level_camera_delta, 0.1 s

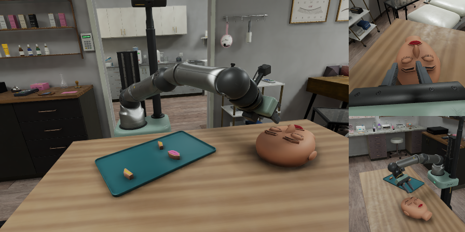R 286 222 561, 66 60 45, 56 0 -83, 40. Camera 363, -2 34 94, 100 5 0

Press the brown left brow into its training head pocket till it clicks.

R477472483500500500535
